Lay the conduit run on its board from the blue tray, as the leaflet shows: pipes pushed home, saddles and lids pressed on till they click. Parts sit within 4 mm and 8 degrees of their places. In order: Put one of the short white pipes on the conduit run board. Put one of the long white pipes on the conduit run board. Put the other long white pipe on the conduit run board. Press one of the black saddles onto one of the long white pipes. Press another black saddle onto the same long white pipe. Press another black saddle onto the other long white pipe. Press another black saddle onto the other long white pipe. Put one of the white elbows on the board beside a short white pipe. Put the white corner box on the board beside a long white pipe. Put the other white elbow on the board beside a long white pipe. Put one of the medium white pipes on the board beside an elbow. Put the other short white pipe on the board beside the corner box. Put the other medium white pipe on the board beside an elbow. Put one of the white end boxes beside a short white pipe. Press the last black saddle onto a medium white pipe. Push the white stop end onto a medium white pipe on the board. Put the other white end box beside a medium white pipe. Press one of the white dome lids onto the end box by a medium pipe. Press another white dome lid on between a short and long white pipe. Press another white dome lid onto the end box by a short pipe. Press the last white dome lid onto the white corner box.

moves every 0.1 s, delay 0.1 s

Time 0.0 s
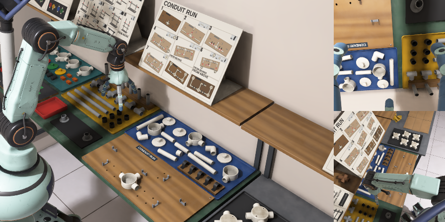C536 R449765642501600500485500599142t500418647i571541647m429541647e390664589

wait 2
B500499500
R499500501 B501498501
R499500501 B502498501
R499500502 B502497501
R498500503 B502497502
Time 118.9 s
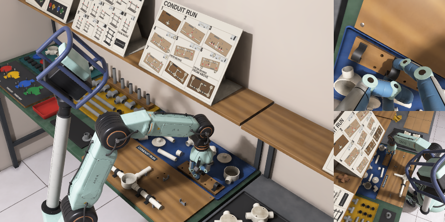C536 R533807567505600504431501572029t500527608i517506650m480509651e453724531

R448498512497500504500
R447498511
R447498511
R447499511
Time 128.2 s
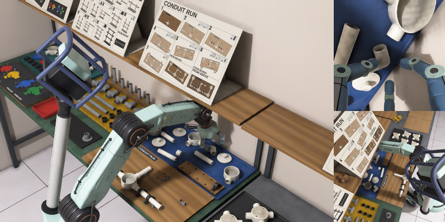C536 R552810620528592528566460564042t500471646i525514647m474515647e467736548

hold
R500501500497500504500
R500502500493501507500
R502503501491501509500
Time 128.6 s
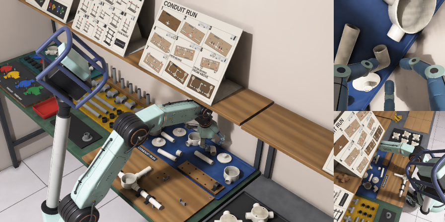C536 R551811619525594525568465565042t500471646i525514647m474515647e467737549

R502503501491500510500
R502504501490500511500
R502504501490500511500
R502506501491500510500
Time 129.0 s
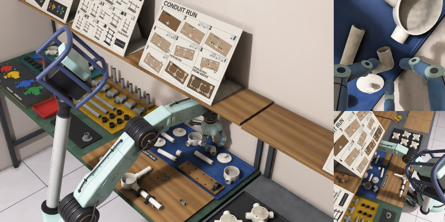C536 R552812620511599511572485568042t500471646i525514647m474515647e475748557

R502508500491501509500
R501513500494501506500
R500515500
R500509499
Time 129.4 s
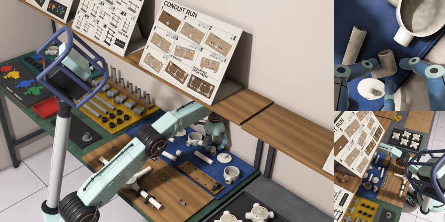C536 R552817619500600500573500568042t500471646i525514647m474515647e483764565

hold
hold
hold
R499499500
R499498500
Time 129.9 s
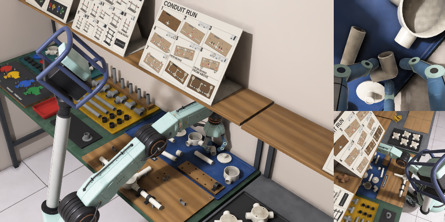C536 R552818619500600501573499568042t500471646i525514647m474515647e483764565

hold
hold
hold
Rt500511501i489494500m511494500
hold
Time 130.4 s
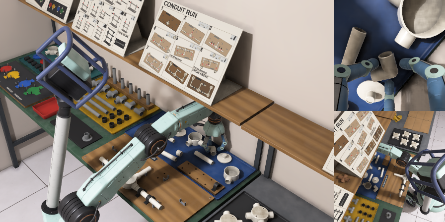C536 R552818619500600501573499568042t500471646i525514647m474515647e483763565

Rt500512500i489494500m511493500
Rt500506496i491495495m508495495
Rt500518490i477486484m523486485
Rt500527482i466480471m534480472
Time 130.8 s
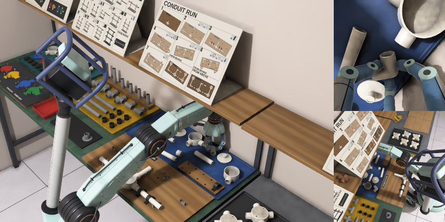C536 R551817619500600501573499568027t500479648i518511649m481511648e483763565

Rt500529481i465479470m535480471
Rt500530481m535480471
hold
Rt500529482
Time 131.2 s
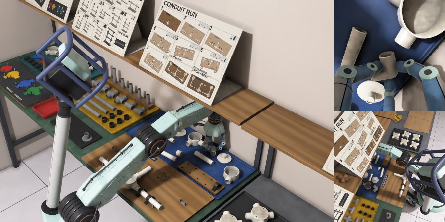C536 R552818619500600501573499568023t500480645i516510646m483510646e483763565

Ri465479470
R500498500502500497500
R500495499507500493500
R498492498511500488500
R498490498514500485500
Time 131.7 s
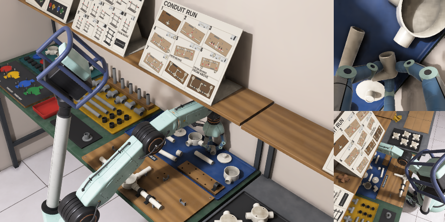C536 R552817619505600505573493568023t500480645i516510646m483510646e480756562

R493488496514498484500
R485488493511495486500
R474488488506491489500i466478470
R463488484501488492500
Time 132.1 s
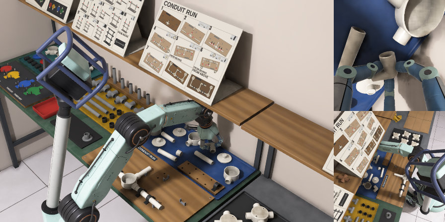C536 R549812618526594524566465566023t500480645i516510646m483510646e466736549

R455491480496485495500
R451496478492482498500
R450499479489481502500
R450500479486481507500
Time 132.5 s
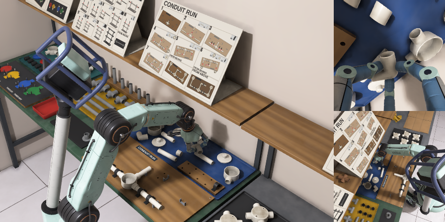C536 R531808610529592527546462580023t500480645i516510646m483510646e451724537

R450500479483481511500
R450500479483480512500
R452500480485481512500
R453500480488482510500
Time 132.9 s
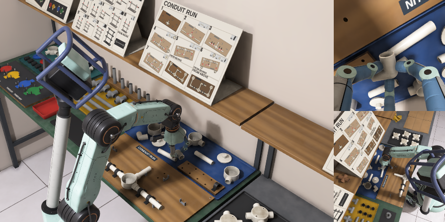C536 R509808600512599512523486596023t500480645i516510646m483510646e444721531

R460502483492485507500
R470506487496488504500
R482511493498493503500
R492516497499497502500
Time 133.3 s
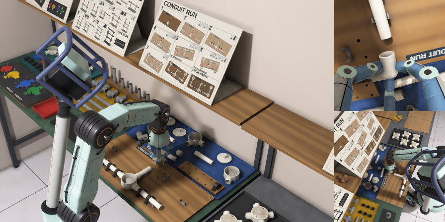C536 R491809592502600501501498600023t500480645i516510646m483510646e439719526

R499514499
R500507499
hold
hold
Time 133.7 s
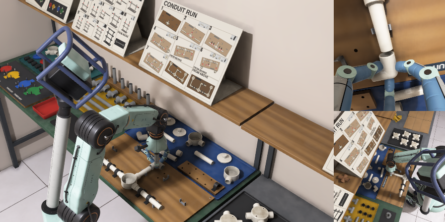C536 R489815591500600501499499600023t500480645i516510646m483510646e440719527

R499501500
R498502500i466477470m535479471
R497502499
R496501498
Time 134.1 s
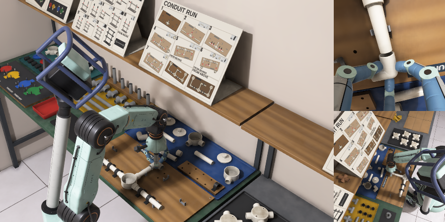C536 R489815591500600501499499600023t500480645i516510646m483510646e440719527

R496501497
R496500496
R496500496
R496500496
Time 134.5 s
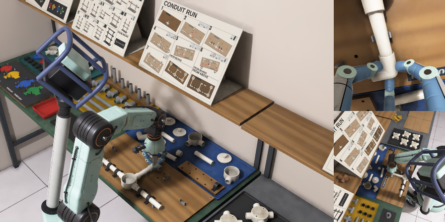C536 R487815590500600501499499600023t500480645i516510646m483510646e439719525

R496500496
R496500496
R496500497
R496500497
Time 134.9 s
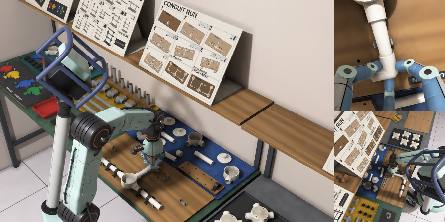C536 R485815588500600501499499600023t500480645i516510646m483510646e437718524

R496500496
R496500496
R497500497
R500500500
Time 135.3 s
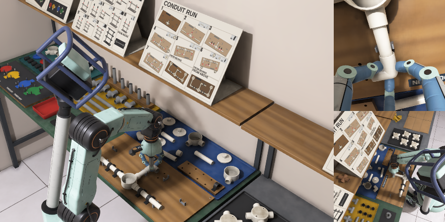C536 R484815587501600501499499600023t500480645i516510646m483511646e436718522

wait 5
Rt500522488i473481480m527482481
Rt500508497i490493495m510493495
Rt500499500i501500500m499501500
Rt500497500i503502500m498502500
